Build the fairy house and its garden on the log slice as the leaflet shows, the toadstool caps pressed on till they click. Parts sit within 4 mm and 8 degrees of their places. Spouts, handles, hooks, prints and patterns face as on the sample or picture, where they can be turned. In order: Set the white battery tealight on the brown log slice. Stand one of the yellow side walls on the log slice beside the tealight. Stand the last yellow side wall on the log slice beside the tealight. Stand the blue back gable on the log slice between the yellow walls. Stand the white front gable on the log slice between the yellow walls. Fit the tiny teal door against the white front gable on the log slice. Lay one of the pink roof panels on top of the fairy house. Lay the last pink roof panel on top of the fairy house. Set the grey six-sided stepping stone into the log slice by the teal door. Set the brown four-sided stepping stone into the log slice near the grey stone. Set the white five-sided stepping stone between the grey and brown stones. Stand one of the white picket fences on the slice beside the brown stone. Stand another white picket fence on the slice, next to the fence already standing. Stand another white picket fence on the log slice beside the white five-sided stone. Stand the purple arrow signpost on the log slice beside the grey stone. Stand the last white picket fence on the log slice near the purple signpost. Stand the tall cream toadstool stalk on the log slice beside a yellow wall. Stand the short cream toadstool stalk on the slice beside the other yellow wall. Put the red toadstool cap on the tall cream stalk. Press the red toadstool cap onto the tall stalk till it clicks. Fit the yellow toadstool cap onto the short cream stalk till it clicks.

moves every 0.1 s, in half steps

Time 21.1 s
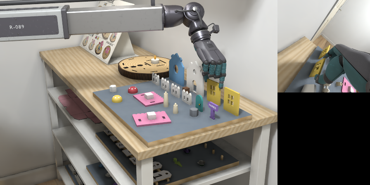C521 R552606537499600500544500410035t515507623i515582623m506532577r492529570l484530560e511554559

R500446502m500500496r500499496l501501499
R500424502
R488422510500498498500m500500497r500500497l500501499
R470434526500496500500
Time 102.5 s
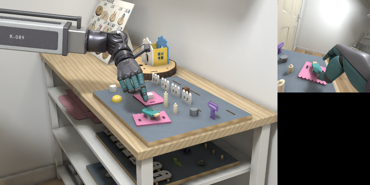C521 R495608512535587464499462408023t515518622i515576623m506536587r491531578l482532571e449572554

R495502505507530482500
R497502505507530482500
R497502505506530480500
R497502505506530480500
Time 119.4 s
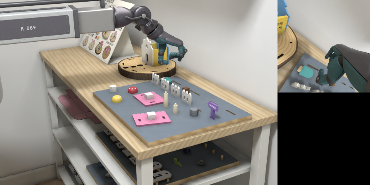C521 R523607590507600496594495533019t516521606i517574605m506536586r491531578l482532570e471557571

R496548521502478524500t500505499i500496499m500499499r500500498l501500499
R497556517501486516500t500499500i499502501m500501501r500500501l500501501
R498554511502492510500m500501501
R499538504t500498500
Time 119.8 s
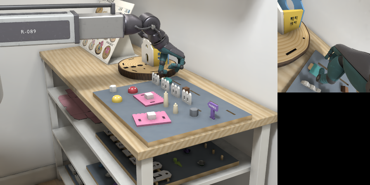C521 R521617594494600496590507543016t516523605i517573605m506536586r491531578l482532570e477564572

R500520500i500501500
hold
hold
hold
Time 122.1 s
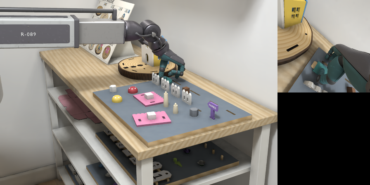C521 R521624594493600496589508544018t516522604i517574605m506537587r491531579l482533570e478568572

hold
hold
R502500500
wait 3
R502502500
R506502501
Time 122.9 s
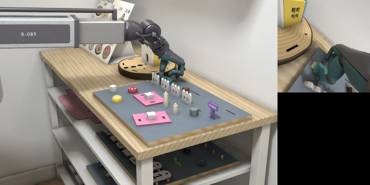C521 R521623594493600496589508544019t516521605i517574605m506537587r491531579l482533570e478568572

R511502502
R513504504
R515504503
R517504503
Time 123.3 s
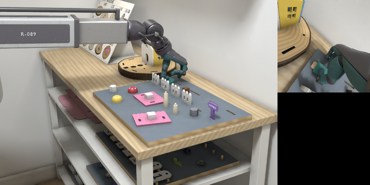C521 R524624595493600496589508544019t516521605i517574605m506537587r491531579l482533570e480568573

R517504503
R513504502
R511504502
Rt501500500
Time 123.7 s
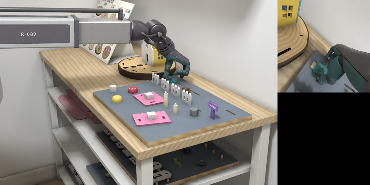C521 R526624595493600496589508544019t517521605i517574605m506537587r491531579l482533570e483569574

R504500501
Rt500500499
Rt499500500
hold
R500498498
R495494497
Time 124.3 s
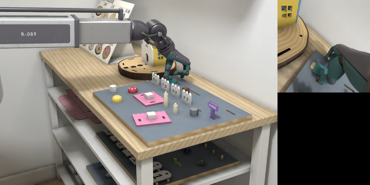C521 R526624595493600496589508544019t516521605i517574605m506537587r491531579l482533570e483568574

R491492496502496498500
R482492493505494493500
R476494492506494491500
R480500494505494493500
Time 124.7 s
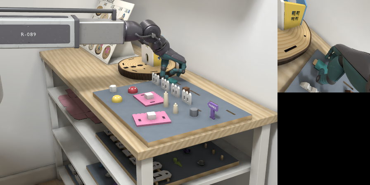C521 R522622594499600499588502548019t516521605i517574605m506537587r491531579l482533570e477568571

R489504496
hold
hold
hold
R500504498500500498500
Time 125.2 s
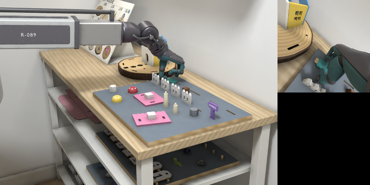C521 R521622594499600500587501549019t516521605i517574605m506537587r491531579l482533570e475569570

R500508498499502496500
R500510500
R500508500
R502508500
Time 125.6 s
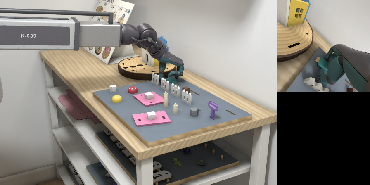C521 R521624593501600499588500548019t516521605i517574605m506537587r491531579l482533570e474571570

R502510500
R502510500
hold
R500500500
Rt501500500
hold
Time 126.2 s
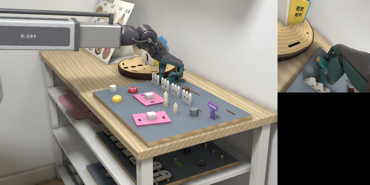C521 R521625593501600499588500548019t517521605i517574605m506537587r491531579l482533570e474571570

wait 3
Rt500503499i500497500
Rt500505499i500495500
hold
Rt500504500i500495500
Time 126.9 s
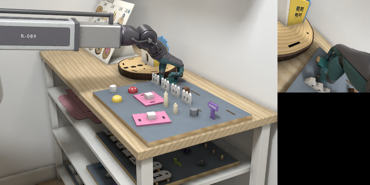C521 R521625593501600499588500548012t517526604i517570605m506536587r491531579l482533570e474571570

Ri500495500
Rt500498500i500499500r500500499
Rt500500499i500497498m500499498r500500497l501499499
Rt500502499i501496498m500498496r500499496l501499496
Rt500503499i501495498m500498496r500499496l502499496
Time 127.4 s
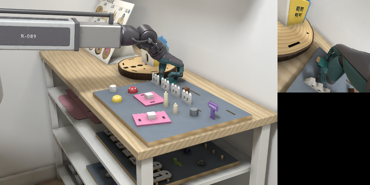C521 R521625594501600499588500548011t517526604i517569605m506536585r491531577l482532568e474571570

R500502500m500498496r500499496l502499496
Rt500503499m500498496r500499496l501499496
Rm500499496r500499496l501499496
R502504500m501499496r500499496l501500497
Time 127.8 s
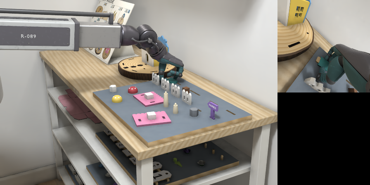C521 R521625594501600499588500548010t517526604i518569605m506533579r492529572l483530562e474572570

Rm501499496r500499496l501500497
R502502500m500499496r500499496
hold
Rm500500497r500500497
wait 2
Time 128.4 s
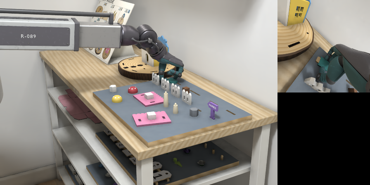C521 R521625593501600499588500548009t517526604i518568605m507532574r492529568l484530559e474572570

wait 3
R502498500
R502492500
R502488500
R500484500t500503499i500496499r500500497
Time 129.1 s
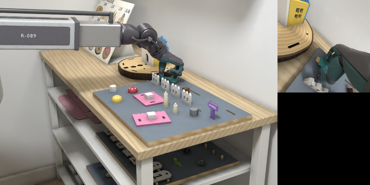C521 R521624593501600499588500548008t517527604i518567604m507532573r492529568l484531559e474570570

R500482500
R502484500i501495499
R502490500t500503499
hold
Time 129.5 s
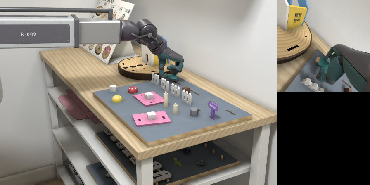C521 R521620593501600499588500548008t517527604i518567605m507532573r492529567l484530559e474567570

hold
hold
R500484498
R498466490
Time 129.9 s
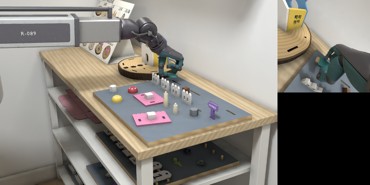C521 R521618593501600499588500548008t517527604i518567605m507532573r492529567l484530559e474566570

R493462465
R486468437502500500500
R483474422
R482480416
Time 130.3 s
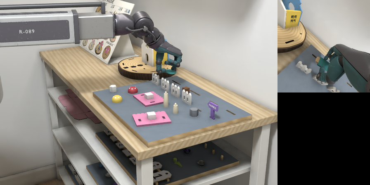C521 R518611579501600500588499548008t517527604i518567605m507532573r492529567l484530559e471560559

R482484414502500500500
R482486416
R482490414
R482492414500500502500
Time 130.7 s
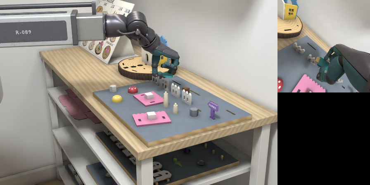C521 R514608562502600502588497548008t517527604i518567605m507532573r492529567l484530559e465558543

R482492416502500500500
R480492416
R482496414
R482498414500502502500
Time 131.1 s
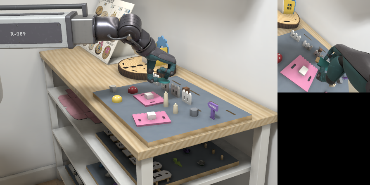C521 R509606541502600503588496548008t517527604i518567605m507532573r492529567l484530559e461557526

R482500414502502500500
R482500416502500500500
R482504416
R482508416500500500500
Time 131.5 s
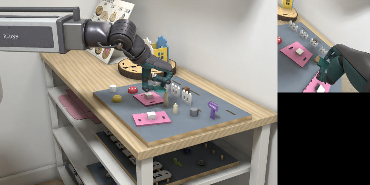C521 R505606524503600505588495548008t517527604i518567605m507532573r492529567l484530559e457557511

R482516416
R484524424500500500500
R488534445
R492542469
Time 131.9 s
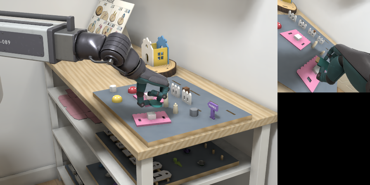C521 R501613507503600506588494548008t517527604i518567605m507532573r492529567l484530559e454562497

R498534488
R501520496
R502508500
hold
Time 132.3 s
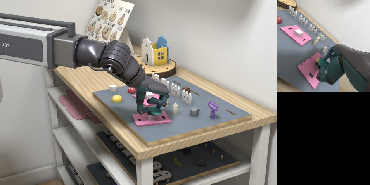C521 R501617506503600506588494548008t517527604i518567605m507532573r492529567l484530559e453566496

hold
Rt500503499i501494497
hold
hold
R501500504
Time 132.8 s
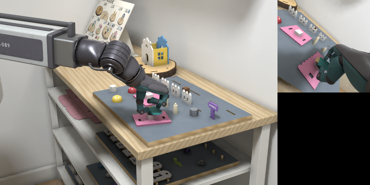C521 R501617506503600506588494548008t518527604i518567605m507532573r492529567l484530559e453566496

hold
hold
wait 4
R502502502500500502500
R504506501
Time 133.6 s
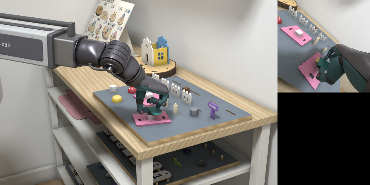C521 R501617506503600506588495547008t518527605i518567605m507532573r492529567l484530559e454566496

R504508501500500502500
R502508502
R500508502
R500506502
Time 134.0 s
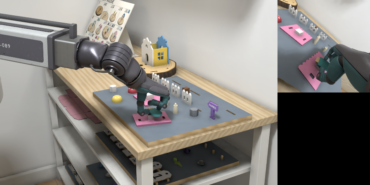C521 R501619506502600506588495547008t518527605i518567605m507532573r492529567l484530559e454567496

R502506500
R502506500
R500500502
R502500502
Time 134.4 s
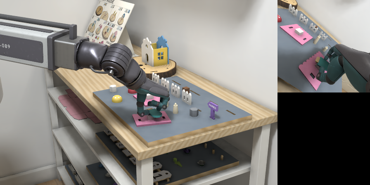C521 R501619507502600506588495547008t518527605i518567605m507532573r492529567l484530559e454567496

hold
hold
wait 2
Rt499502499i500496498
R500502500t500501500i500499500r500500499l500501500
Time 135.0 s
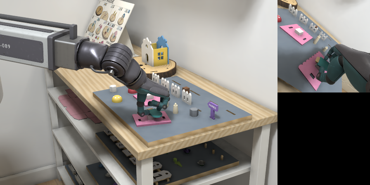C521 R501619506502600506588495547008t518527605i518567605m507532573r492529567l484530559e454567496

Rt500499500i500501500r500500501l501500500
R502500500r499500500l500500501
Rt500498500i500501500r500500499l500499500
R502498502t500497500i500503500m500501503r500500502l500500502
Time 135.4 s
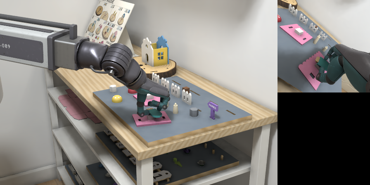C521 R501619506502600506588495547010t518525605i518568605m507532573r492529567l483530559e454567496

R500496502t499495500i499506500m500502508r500501503l500500503
R500496502m499503509r500500505l499501508
R502490500t499498500m499502508r500501503l499501506
R502484500m499502506r500501503
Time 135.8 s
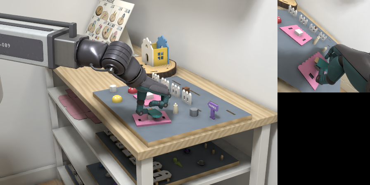C521 R501617506502600506588495547018t517522605i517574605m506535583r492529573l482531565e454566496

R500482500m500501503r499501503l500501502
R500484502m500501502r499501503l500501502
R502492502m500501502r500501503l500501502
Rl500501502
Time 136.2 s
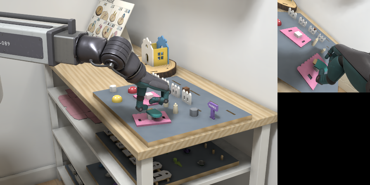C521 R501614506502600506588495547019t517522605i517574605m506536587r492531577l482532568e454563496

Rr500501502l500500504
hold
Ri500500501l500500501
Rt501498503i499504505l501500501
Rt502490511i498513512
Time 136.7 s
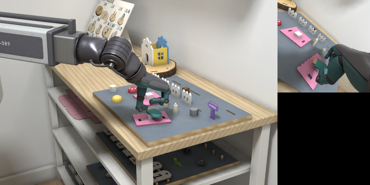C521 R501614506502600506588495547021t517520607i516577608m506537587r491531578l482532570e454564496

Rt501480515i498522513
Rt499474513i500523508
Rt498479507
Rt498488502i501507499
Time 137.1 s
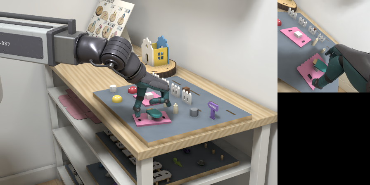C521 R501614506502600506588495547062t517493622i516602619m506537587r491532579l482532571e454564496

hold
Rt499498500
R502498500502500502500t499501500i500499501
R504496497507500505500t499505500i499496502
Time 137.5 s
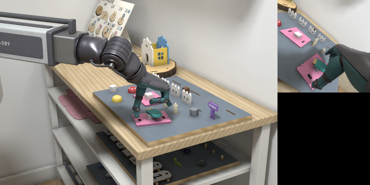C521 R501614506501600508588495547063t515491622i516602619m506537587r491532579l482532571e454563495

R505492493512500508500t500509499i500493502
R508492490519498513500t500510499i500491502
R510494488525498516500t500510500i500490503
R510496486530498517500t500510500
